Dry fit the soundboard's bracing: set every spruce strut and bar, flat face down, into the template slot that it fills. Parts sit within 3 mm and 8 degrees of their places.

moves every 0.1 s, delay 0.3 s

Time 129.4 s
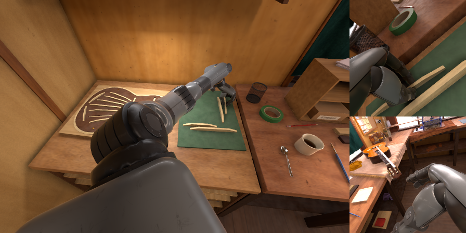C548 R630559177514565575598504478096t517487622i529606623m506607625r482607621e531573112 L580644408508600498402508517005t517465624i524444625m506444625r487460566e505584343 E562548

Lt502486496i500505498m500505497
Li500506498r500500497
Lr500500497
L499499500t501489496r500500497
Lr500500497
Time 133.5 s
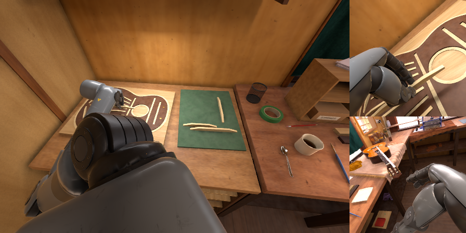C548 R630559177514565575598504478096t517487622i529606623m506607625r482607621e531573112 L426631387499600506493506400002t517463623i524444625m506445624r486458556e423600272 E562548

L493517499
L499511500
L501505500
hold
hold
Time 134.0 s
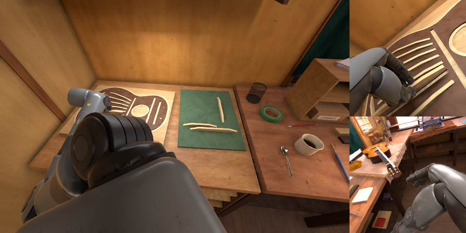C548 R630559177514565575598504478096t517487622i529606623m506607625r482607621e531573112 L412638385498600505503505400002t517463623i524444625m506445624r486458556e424601269 E562548

L499499500500499500500
hold
hold
L500503498501500499500
L499507497
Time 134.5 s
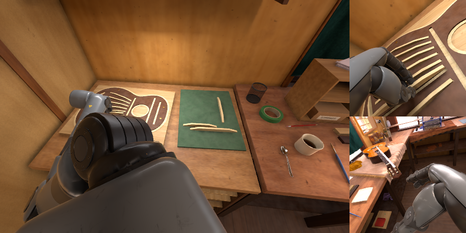C548 R630559177514565575598504478096t517487622i529606623m506607625r482607621e530573112 L412640385497600506503506400002t517463623i524444625m506445624r486458556e424601270 E562548

L499508498501499499500
L500506501500498500500
L501503501500498500500
L501501501
hold
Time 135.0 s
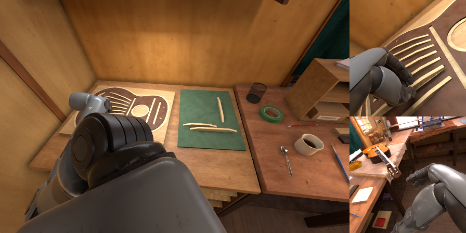C548 R630559177514565575598504478096t517487622i529606623m506607625r482607621e531573112 L411642385499600507505507400002t517463623i524444625m506445624r486458556e425602268 E562548

hold
L499502501500502498500
L499503501500503496500
L499502501501502497500
L499501500501501498500t501489497i499507497r500499500
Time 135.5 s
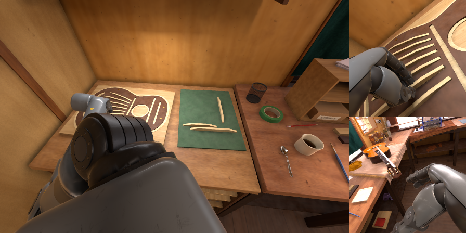C548 R630559177514565575598504478096t517487622i529606623m506607625r482607621e530573112 L412643385499600507506507400002t517463623i524444625m506445624r486458556e426603269 E562548

hold
L500501500
hold
hold
L500501500499500500500t500495499i500504499m500502499
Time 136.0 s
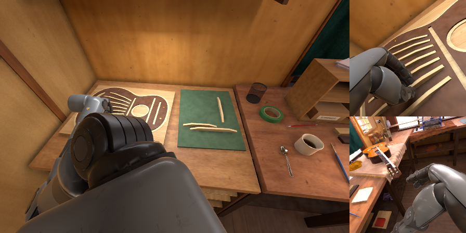C548 R630559177514565575598504478096t517487622i529606623m506607625r482607621e530573112 L411644385503600508504508400002t517463623i524444624m506445624r486457556e425602269 E562548

Lt501500500i500500501m500501500
L500501500499500500500t500501500i500499500m500499500
Lt500502500i500499500m500499500
Lt500503500i500498499m500498499
Lt500504500i500497499m500497499
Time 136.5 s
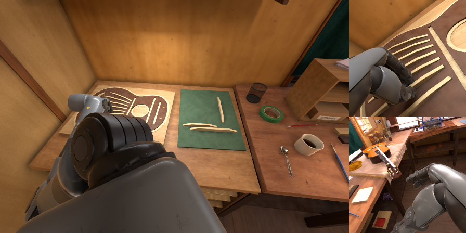C548 R630559177514565575598504478096t517487622i529606623m506607625r482607621e530573112 L412644385503600507504507400004t517464623i524443625m506444625r486457556e425602269 E562548

Lt500505500i500496499m500496499
Lt500506500i500498500m500497500
hold
L500497500t500505501
L500490500
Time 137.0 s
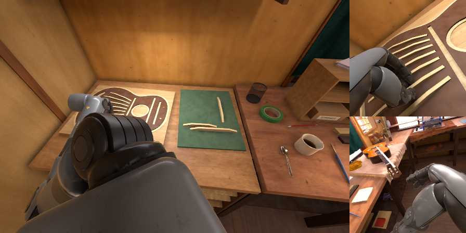C548 R630559177514565575598504478096t517487622i529606623m506607625r482607621e530573112 L412644385503600506504506400010t517466623i525439624m506440624r486457556e425602269 E562548

L504483502t500500501i500499500r500501502
L512480505t500498500m500499500r500501505
L526482509m500499501r500501505
L541488512500501500500i500499500r500501505
L552494513r500501505
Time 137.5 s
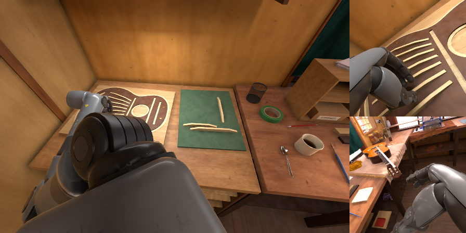C548 R630559177514565575598504478096t517487622i529606623m506607625r482607621e531573112 L413639386503600506504506400016t517471624i525439624m506439624r486457557e424601269 E562548

L559498513500501500500r500501504
L562500512500501500500r500501503
L564501510500502500500
L563501508
L563500506500501500500r500500501
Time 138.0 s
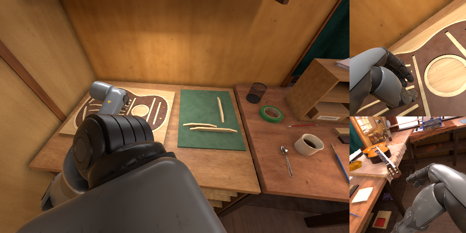C548 R630559177514565575598504478096t517487622i529606623m506607625r482607621e530573112 L438634391503600506502506400015t517469623i525437624m506438625r487459565e428605275 E562548

L563500503500502500500
L564500499
L565500496500502500500
L564501493500502500500
L562501489500502500500
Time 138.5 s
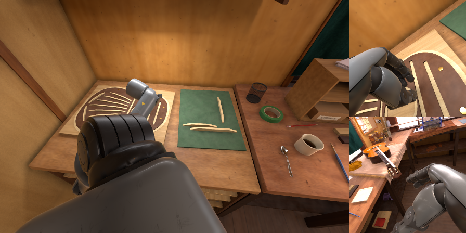C548 R630559177514565575598504478096t517487622i529606623m506607625r482607621e530573112 L472634394503600506499506400015t517469623i525437624m506438625r487460567e439614285 E562548

L562501485
L561500482499502500500e525508510
L561500480e525507509
L559500478500502500500e527506506
L558500475e529506504
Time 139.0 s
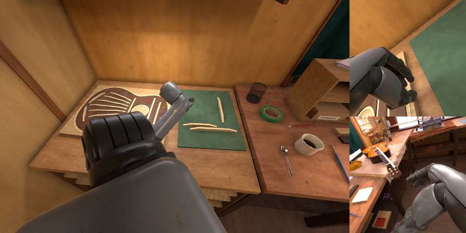C548 R630559177514565574598504478096t517487622i529606623m506607625r482607621e530573112 L506634388502600505497506400015t517469623i525437624m506438625r487460567e454620291 E562548

L558500472e527504506
L557500470500502499500e522501512
L553501471e521500511
L548503473499501500500e526501505
L541506475499501500500e522500504
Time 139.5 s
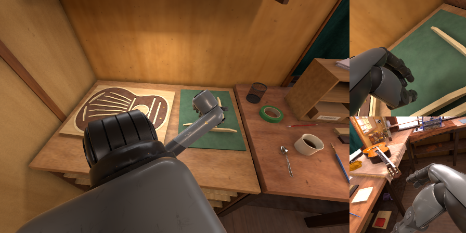C548 R630559177514565575597504478096t517487622i529606623m506607625r482607621e530573112 L538634374501600506494506400015t517469623i525437624m506438625r487460567e468623295 E562548

L533509479e513499507
L523511485e506499506
L513513490e502500501
L505510495
L501505498
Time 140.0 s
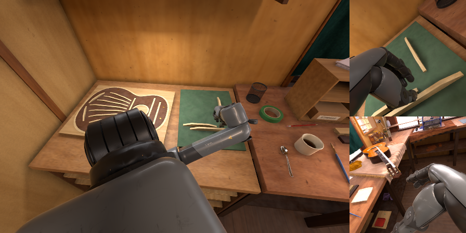C548 R630559177514565575598504478096t517487622i529606623m506607625r482607621e530573112 L560637361501600505493505400015t517469623i525437624m506438625r487460567e479623299 E562548

L500501500
hold
hold
L500501501500501500500
L499503501
L499508501
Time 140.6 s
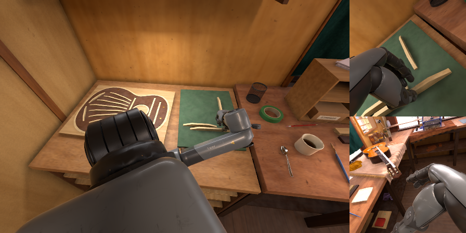C548 R630559177514565575598504478096t517487622i529606623m506607625r482607621e530573112 L562640359501600505493505400015t517469623i525437624m506438625r487460567e480623299 E562548

L499514500
L500513500
L500506500
hold
hold
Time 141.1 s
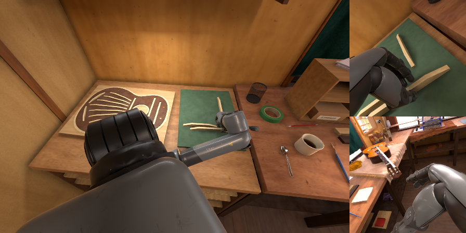C548 R630559177514565575598504478096t517487622i529606623m506607625r482607621e531573112 L562645359501600505492505400015t517469623i525437624m506438625r487460567e478623299 E562548

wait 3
L499500500
hold
hold
Lm500501500
Lt500496500i500504500m500506500
hold
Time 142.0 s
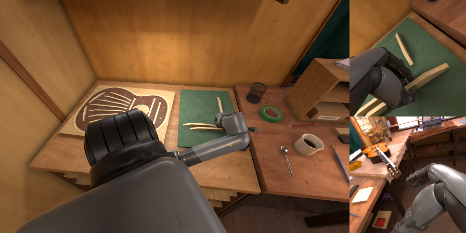C548 R630559177514565575598504478096t517487622i529606623m506607625r482607621e531573112 L562645359501600505492505400015t517469623i525437624m506438625r487460567e478623298 E562548

Lt500496500i500505500m500506499
Lt500501500i500505500m500501499
Li500505500
Lt500499500i500501500m500501500
Lt500492498i500501499m500504499r500500499
L500500500t501487496i500503498m500506498r500500497
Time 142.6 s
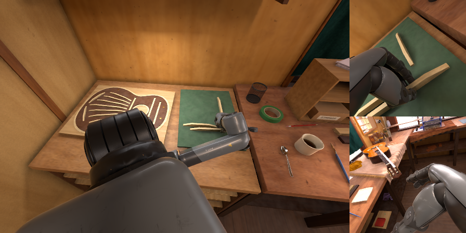C548 R630559177514565575598504478096t517487622i529606623m506607625r482607621e531573112 L562645359501600505492505400008t517467624i524442625m506443625r487460567e478623298 E562548

Lt501486496i500506498m500507497
Lr500500497
Li499507498r500500497
Lr500500497
L500500501r500500497
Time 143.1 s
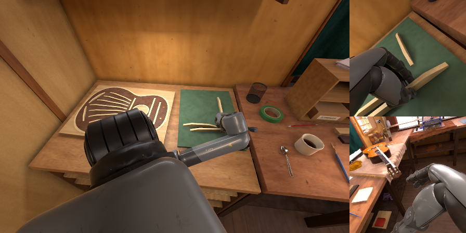C548 R630559177514565575598504478096t517487622i529606623m506607625r482607621e530573112 L562645359501600505492505400005t517465623i524443625m506444625r487460564e478623298 E562548

hold
Lr500500497
hold
hold
Lr500499498
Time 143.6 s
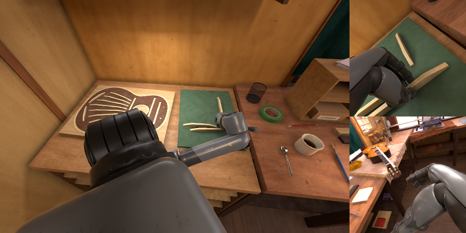C548 R630559177514565575598504478096t517487622i529606623m506607625r482607621e530573112 L562645360501600505492505400005t517465623i524443625m506444625r487460560e478623298 E562548

L500496500
L500490500
L498483502500501500500r500498499
L495476505500502500500
L485474513500507501500
L472478521500513501500
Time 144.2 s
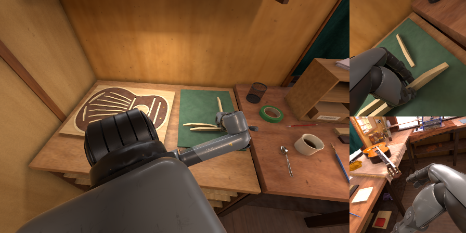C548 R630559177514565575598504478096t517487622i529606623m506607625r482607621e530573112 L562644360501600505492505400005t517465623i524443625m506444625r487459557e479623299 E562548

L459486528500519501500
L450493531500524501500e444488508
L446498530500528501500
L447499526500529501500
L449500521501529501500
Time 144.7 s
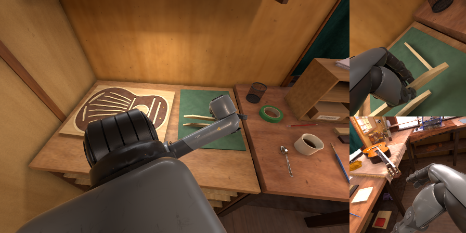C548 R630559177514565575598504478096t517487622i529606623m506607625r482607621e530573112 L553633366501600505477505403005t517465623i524443625m506444625r486457556e469621303 E562548

L451500517501530500500
L451500513500529500500
L450501511500529500500e463470499
L447501508500529500500e469472498
L446501505500529500500e476476498
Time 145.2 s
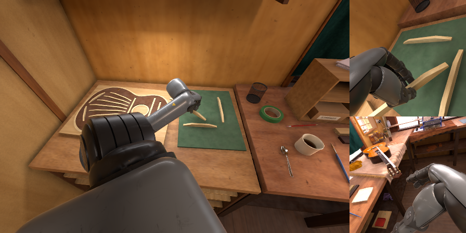C548 R630559177514565575598504478096t517487622i529606623m506607625r482607621e531573112 L524632381503600505427506432005t517465623i524443625m506444625r486457556e439609305 E562548

L442501502500529501500e481479499
L438501499500529500500e486482499
L439502496499526500500e489486499
L443503495499522500500
L453506494498516501500
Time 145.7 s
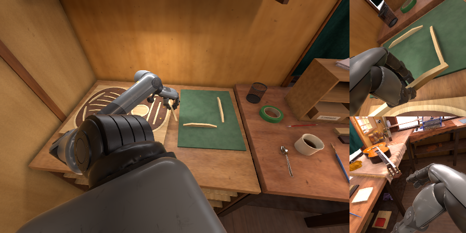C548 R630559177514565575598504478096t517487622i529606623m506607625r482607621e531573112 L495631385506600506402507480005t517465623i524443625m506444625r486457556e423594304 E562548

L462509493498512501500
L475512494498507501500
L488514497499503500500
L498511499
L501505500500500501500
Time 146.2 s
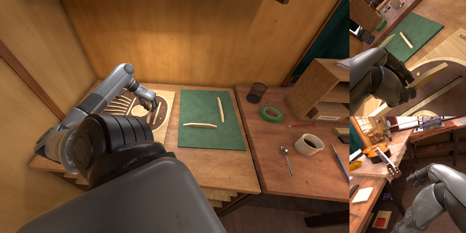C548 R630559177514565575598504478096t517487622i529606623m506607625r482607621e531573112 L468633383509600504402508517005t517465623i524443625m506444625r486457556e418589303 E562548

hold
hold
L499501499
L498502500500501500500
L498503501500502500500
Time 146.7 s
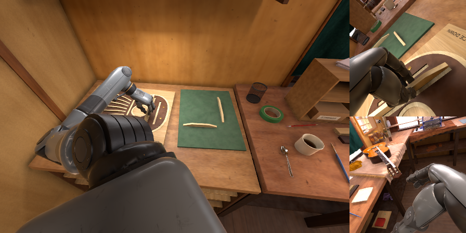C548 R630559177514565575598504478096t517487622i529606623m506607625r482607621e531573112 L466637382509600503402508519005t517465623i524443625m506444625r486457556e419589302 E562548

L499504502
L500506501
L502506500500499500500
L502506499500498500500
hold
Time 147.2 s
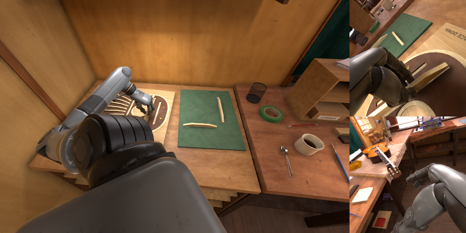C548 R630559177514565575598504478096t517487622i529606623m506607625r482607621e531573112 L465638382509600503403508521005t517465623i524443625m506444625r486457556e419590303 E562548

hold
hold
L501501501498501501500
L502502501497502501500
L502503501498502501500
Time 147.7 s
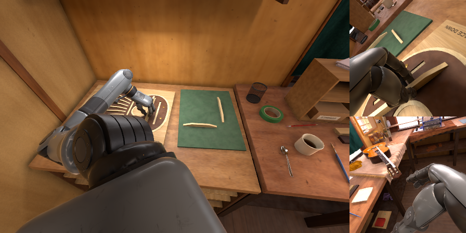C548 R630559177514565575598504478096t517487622i529606623m506607625r482607621e531573112 L466641382509600503402508519005t517465623i524443625m506444625r486457556e419591303 E562548

L501503501499501500500
Lt502489497i499507497
L500500500
hold
hold
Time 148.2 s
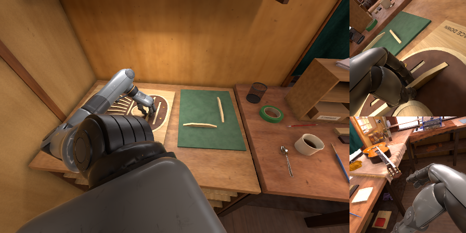C548 R630559177514565575598504478096t517487622i529606623m506607625r482607621e531573112 L466642383507600500403507521005t517465623i524443625m506444625r486457556e420590305 E562548

L500500500500500501500t501494499i500503499m500503499
Lt499500500i500500501m500500501
L500500500500500501500t500501500i500499500m500499500
Lt500502500i500499500m500498500
Li500498499m500498499
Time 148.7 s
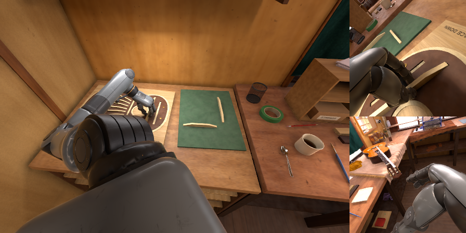C548 R630559177514565575598504478096t517487622i529606623m506607625r482607621e531573112 L466642383507600500403507521006t517466624i524443624m506444625r486457556e420590305 E562548

Lt500502500i500497500m500497500
Lt500504500i501495500m500494500r500502504
Lr500503506
Lr500502507
L500499500t500501500r500501506
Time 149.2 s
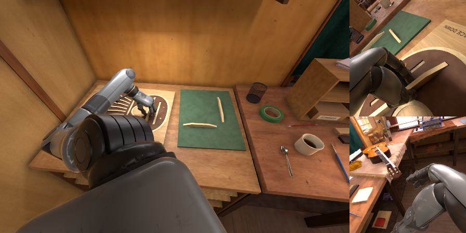C548 R630559177514565575598504478096t517487622i529606623m506607625r482607621e531573112 L466642383506600500403506521011t517468624i525441625m506441625r486457556e420590305 E562548

L500494500i500499500r500500505
L501488500500499500500t500499500
L508484502500496500500
L518485505500492500500
L529489507500487500500
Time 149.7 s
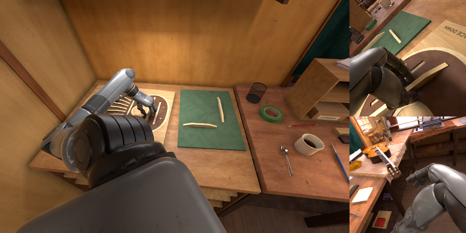C548 R630559177514565575598504478096t517487622i529606623m506607625r482607621e531573112 L466641383506600500403506521019t517472624i525436625m506436625r487460565e420590305 E562548

L537494507500482500500
L540498506501477500500
L541499505501474500500
L538499502501474500500e503508493
L536499500501474499500e504508493
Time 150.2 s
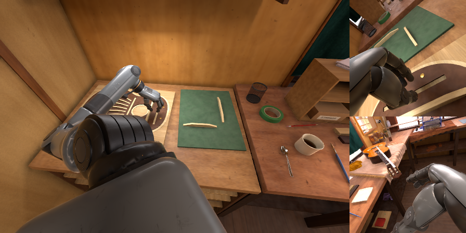C548 R630559177514565575598504478096t517487622i529606623m506607625r482607621e531573112 L475635385506600500400506506018t517471624i525436625m506436625r487460566e421591305 E562548

L534500498501473499500e507512491
L533500496501473499500e512517492
L533499494501474499500
L533499492501474500500
L533500490501474500500
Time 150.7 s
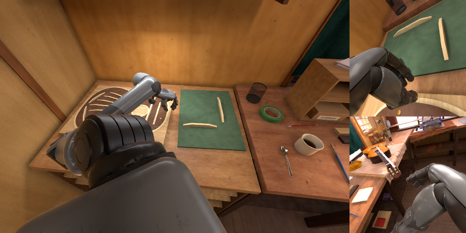C548 R630559177514565575598504478096t517487622i529606623m506607625r482607621e531573112 L496634386505600502409505460018t517471624i525436625m506436625r487460566e423596302 E562548

L534500488500474500500
L534500485500473499500
L534500483500473499500
L534501480500476500500
L533503479500478500500
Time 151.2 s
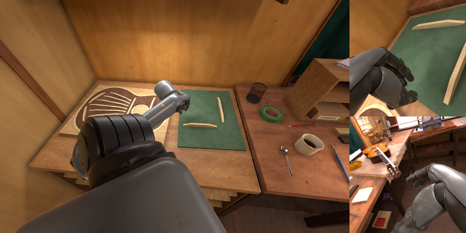C548 R630559177514565575598504478096t517487622i529606623m506607625r482607621e531573112 L513635382503600504439505421018t517471624i525436625m506436625r487460566e436609298 E562548

L529507481501482500500
L524510482500485500500
L515512487500490500500
L508512492500495500500e506502498
L503508497
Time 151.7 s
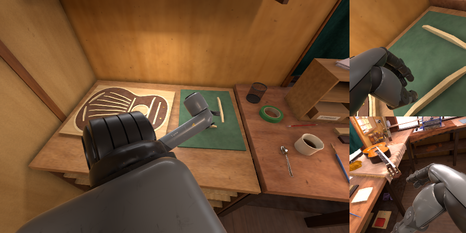C548 R630559177514565574597504478096t517487622i529606623m506607625r482607621e530573112 L532636371502600505483505402018t517471624i525436625m506436625r487460566e456620296 E562548

hold
L500501500
hold
hold
hold
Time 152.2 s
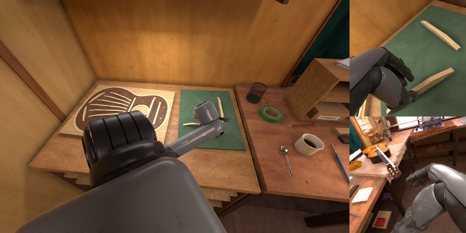C548 R630559177514565575598504478096t517487622i529606623m506607625r482607621e531573112 L536640367502600505493505400018t517471624i525436625m506436625r487460566e460621294 E562548

L499501500500500501500
L499504500
L500510500
L500514500
L500510500
L499504500
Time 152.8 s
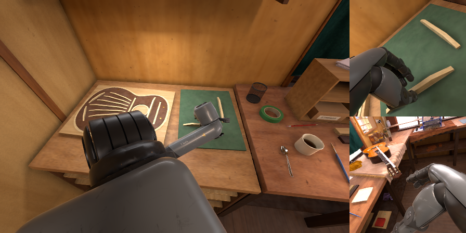C548 R630559177514565575598504478096t517487622i529606623m506607625r482607621e531573112 L536642367501600505493505400018t517471624i525436625m506436625r487460566e460621294 E562548

hold
L500500500
Lt500496500i500503500m500503500
Lt500494500i500505500m500506500
Li499505500
Lt500495500i499506500m500506500
